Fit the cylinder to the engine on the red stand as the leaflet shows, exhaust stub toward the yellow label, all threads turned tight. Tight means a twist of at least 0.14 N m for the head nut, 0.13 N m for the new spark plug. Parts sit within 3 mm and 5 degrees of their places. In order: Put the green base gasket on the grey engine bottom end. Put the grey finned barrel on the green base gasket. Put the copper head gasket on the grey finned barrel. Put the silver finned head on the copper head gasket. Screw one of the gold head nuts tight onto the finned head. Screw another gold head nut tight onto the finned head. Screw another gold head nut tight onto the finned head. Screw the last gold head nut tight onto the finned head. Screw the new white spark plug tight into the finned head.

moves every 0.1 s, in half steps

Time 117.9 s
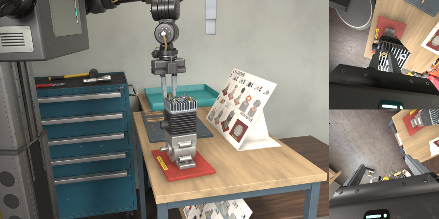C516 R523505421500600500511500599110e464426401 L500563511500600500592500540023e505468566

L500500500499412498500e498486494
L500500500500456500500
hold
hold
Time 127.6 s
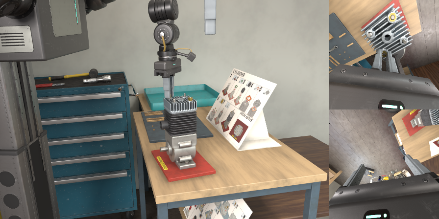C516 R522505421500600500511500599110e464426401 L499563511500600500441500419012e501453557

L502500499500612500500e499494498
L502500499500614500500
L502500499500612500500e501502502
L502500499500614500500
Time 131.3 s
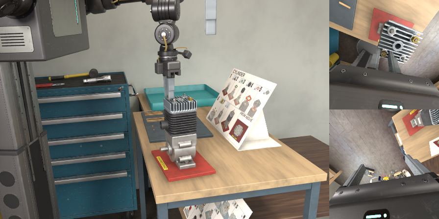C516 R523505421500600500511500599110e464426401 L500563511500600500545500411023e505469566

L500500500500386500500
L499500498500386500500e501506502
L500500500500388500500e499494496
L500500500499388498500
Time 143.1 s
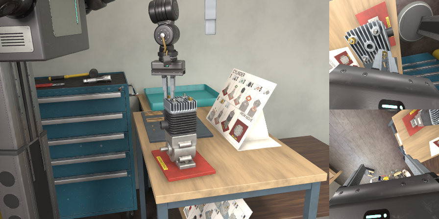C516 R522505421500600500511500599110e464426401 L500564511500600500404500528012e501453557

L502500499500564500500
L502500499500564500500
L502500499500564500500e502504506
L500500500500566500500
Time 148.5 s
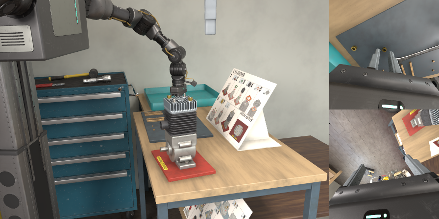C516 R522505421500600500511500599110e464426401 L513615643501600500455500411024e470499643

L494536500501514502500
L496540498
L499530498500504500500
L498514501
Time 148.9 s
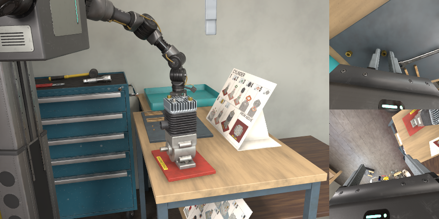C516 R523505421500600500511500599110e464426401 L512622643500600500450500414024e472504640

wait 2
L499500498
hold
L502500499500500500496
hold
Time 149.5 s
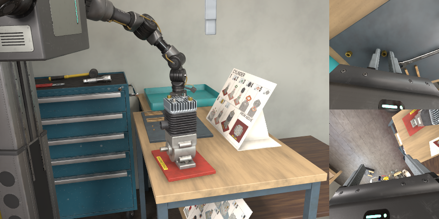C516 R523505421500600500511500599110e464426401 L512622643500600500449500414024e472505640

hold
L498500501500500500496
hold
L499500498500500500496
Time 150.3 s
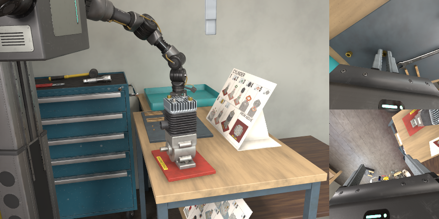C516 R523505421500600500511500599110e464426401 L512622643500600500449500414012e472505640

L500496500500498500500
L500476497500494500500
L500454494500488500500
L500438484500476500500e487450527
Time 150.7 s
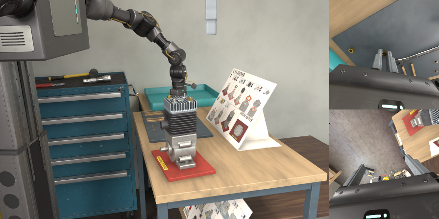C516 R523505421500600500511500599110e464426401 L513616643500600500455500411012e471501642

L498436470500466500500e491454523
L499438459500462500500
L502442451500460500500
L501448446500460500500
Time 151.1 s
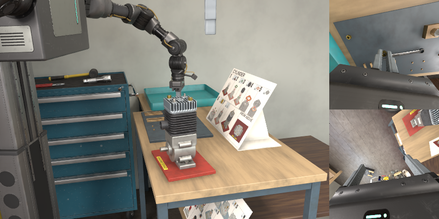C516 R522505421500600500511500599110e464426401 L513604634500600500481501402012e469493646

L501452443500460500500
L498454440498460501500
L500454439498460501500
L499456438500460500500
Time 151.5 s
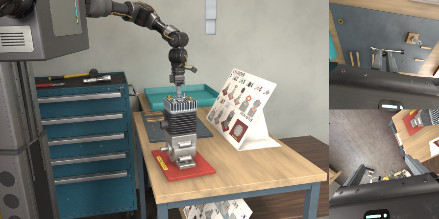C516 R523505421500600500511500599110e464426401 L513594621500600500510500401012e469489647

L500458436500460500500
L500458436500460500500
L500460436500460503500
L500460436500460503500
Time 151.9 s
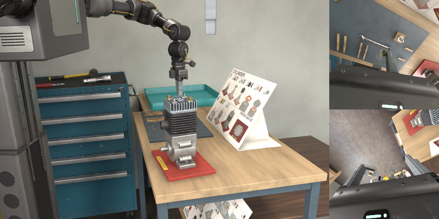C516 R523505421500600500511500599110e464426401 L513585608500600500538500407012e472487644

L500460436500460500500e529486475
L500458436500458500500e527482476
L499460435500460500500e530486471
L499460435500460500500e530480471
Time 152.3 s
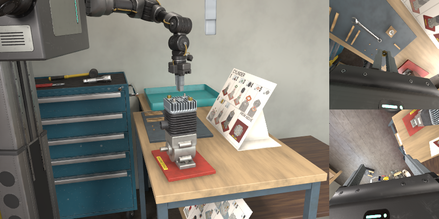C516 R523505421500600500511500599110e464426401 L513577595501600501563500422012e478484639

L500462436498460501500e537470463
Re498500501 L500460436498460501500e538458459
L499460435500460500500e537458457
Re498500501 L499462435500458500500e536456453
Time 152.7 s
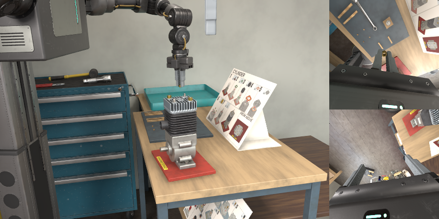C516 R523505421500600500511500599110e464426401 L513569581501600500583500444012e486477631

L499462435498458501500e533456450
L500460433500460500500e534454444
L499462435501460502500e531462447
L500464433500460500500e528464444
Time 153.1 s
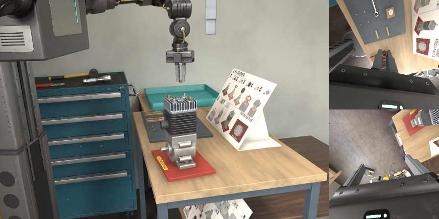C516 R523505421500600500511500599110e464426401 L513561568500600501595500470012e493468621

L500466433498460501500e524460445
L499466432498460501500e523462441
L499466432500460500500
L499468432500460500500
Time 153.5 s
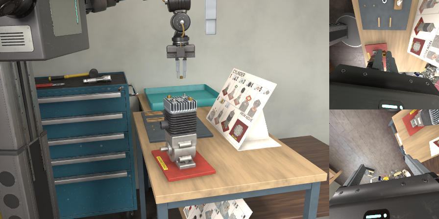C516 R523505421500600500511500599110e464426401 L513554554500600501600500498012e497461609

L501470431500460500500e517474437
L501474431500460500500e515468432
L499478426500460500500e513474430
L499484426500460500500e512486431
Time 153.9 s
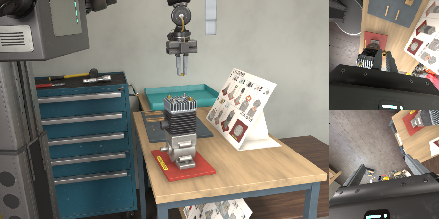C516 R523505421500600500511500599110e464426401 L513549539500600501596500527012e501456595

L499490426500460500500
L499498426499460498500
L499510426497460500500e509508431
L499526432498460501500e506506428
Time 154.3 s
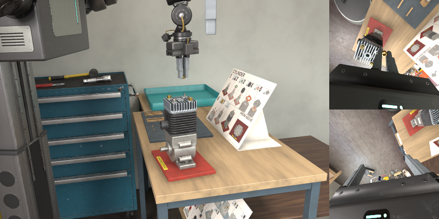C516 R523505421500600500511500599110e464426401 L513549524500600500584500554012e503456581

L500536439500462500500
L500542455500466500500
L501542470499474498500
L499528487499484498500
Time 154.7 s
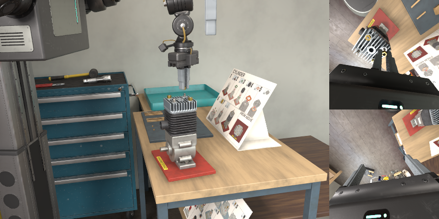C516 R523505421500600500511500599110e464426401 L513558515500600500570500571012e504462570

hold
hold
L500498500
hold
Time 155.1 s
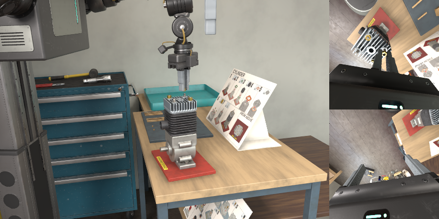C516 R523505421500600500511500599110e464426401 L513558515500600500569500572012e504463569

hold
L500502500500490500500
L501502502500480500500
L501504502500472500500
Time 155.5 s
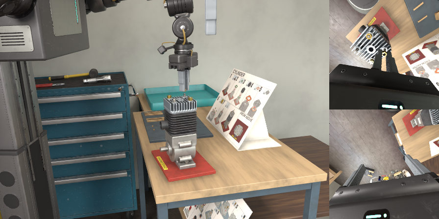C516 R523505421500600500511500599110e464426401 L513559515500600500565500576012e504464569

L503504500500470500500
L502504499500472500500
L502506499500478500500
L500510500500488500500
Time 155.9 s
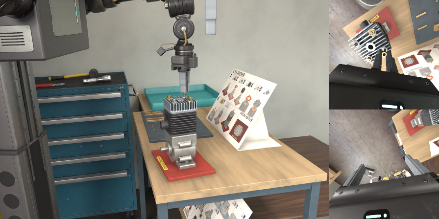C516 R523505421500600500511500599110e464426401 L514560515500600500548500588012e505466569

L500512500
L498512501500498500500
L500512500500506500500e500502497
L500508500500542500500e499490496
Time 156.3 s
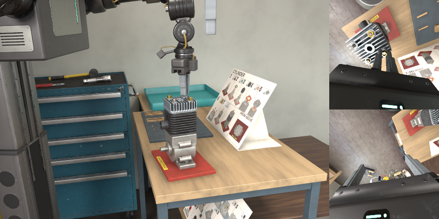C516 R523505421500600500511500599110e464426401 L514562515500600500551500586012e505467569

L502504499500582500500e498482491
L502504499500604500500
L502504499500610500500
L502504499500610500500e495476485
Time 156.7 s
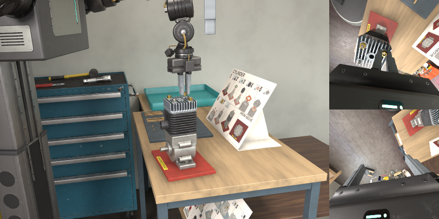C516 R522505421500600500511500599110e464426401 L513562515500600500595500532012e504464568

L502504499500610500500
L502504499500610500500
L502504499500608500500e494474484
L502504499500608500500
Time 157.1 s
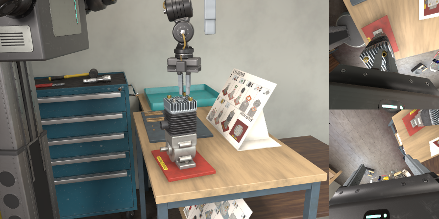C516 R522505421500600500511500599110e464426401 L513562515500600500590500456012e503458565

L502504499500610500500
L502504499500610500500e496490490
L502502499500608500500e499496496
L502502499500608500500
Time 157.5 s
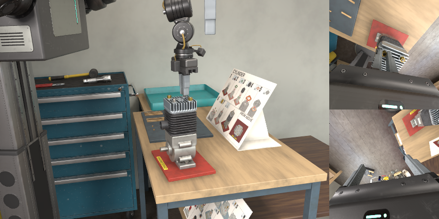C516 R522505421500600500511500599110e464426401 L513562515500600501534501406012e502455563

L502502499500610500500e500500500
L502502499499610498500
L502502499498608501500e501504504
L502502499500608500500
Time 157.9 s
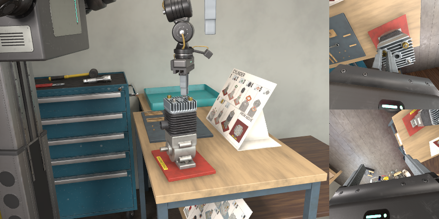C516 R522505421500600500511500599110e464426401 L513562515500600500458500409012e502455562

L502502499500608500500e501506502
L502502499500608500500
L502502499498606501500e502506506
L502502499500608500500
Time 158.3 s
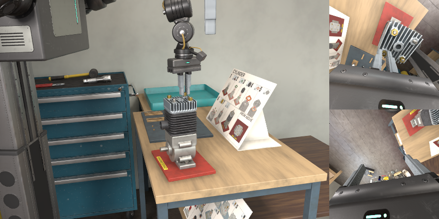C516 R522505421500600500511500599110e464426401 L513562515500600500407500464012e502455562

L502502499500608500500e502506506
L502502499500608500500
L500502497498608501500e501504504
L500502497498606501500
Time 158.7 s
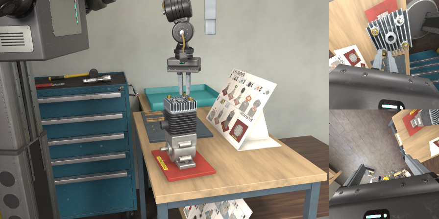C516 R522505421500600500511500599110e464426401 L513562515500600501408500540012e502455562

L500502497498606501500e501504504
L500502497500608500500e501504502
L500502497500600500500
L500502497500564500500
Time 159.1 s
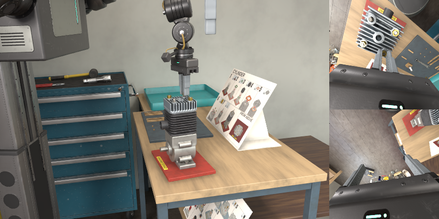C516 R522505421500600500511500599110e464426401 L514562515500600501457500590012e502454562

L500502497500528500500
hold
hold
L500502497498498501511
hold
